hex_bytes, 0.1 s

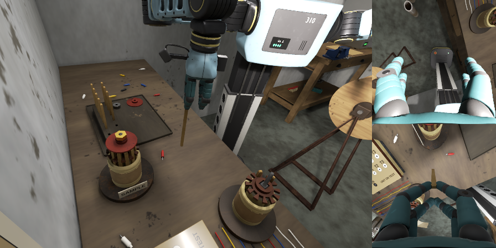R 49 247 388, 0 100 0, -3 0 100, 4, tips 19 -10 130, 19 10 131, -19 6 130, -19 -5 130. L 588 131 443, 0 100 -1, -100 0 -7, 112, tips 19 66 131, 19 -66 131, -19 -66 131, -19 66 131. Base. Camera 1390, 7 63 77, 99 -11 0

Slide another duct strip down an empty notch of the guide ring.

6FE77D7AC801801860FFF800800800800800800800800800800800800800800800800800800000800800800800800800800800800800800800800800800
